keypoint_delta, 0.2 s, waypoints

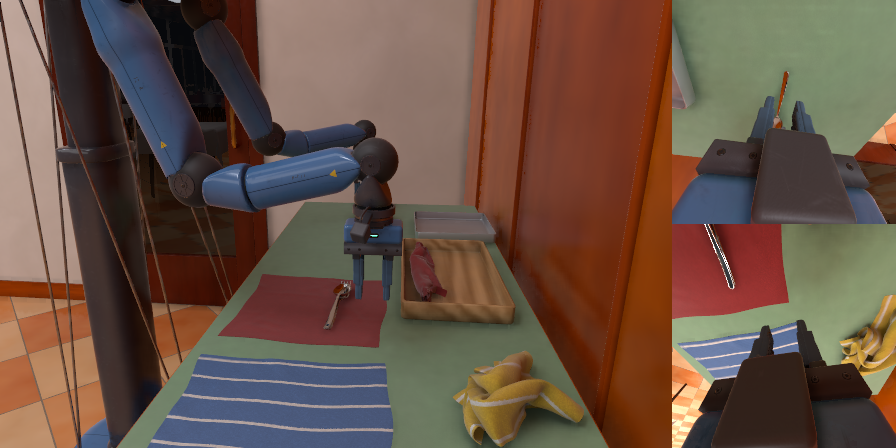R 60 354 771, 0 100 0, 99 0 -12, 36. L 86 391 1543, 0 100 0, -99 0 12, 28. Base. Camera 468, 0 29 96, 100 1 0

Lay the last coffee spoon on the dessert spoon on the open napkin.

R500500500 L502500520501501502501501502 B500500500
